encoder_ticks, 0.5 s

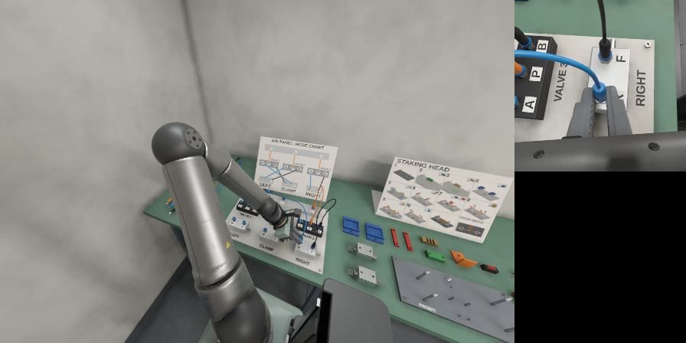R joints 30 38 -55 141 -35 18 124, -40 -337 79, -64 -12 -76, -19 98 0, 11. Torso joints 507. Base. Head -67 39. Camera -33 72 730, 31 -71 -63, -92 -40 0
2387,2482,1425,3657,1652,2254,3463,11,507,0,0,2048,1291,2491

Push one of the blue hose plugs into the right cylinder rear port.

2403,2514,1445,3653,1663,2227,3470,0,506,0,0,2048,1291,2491
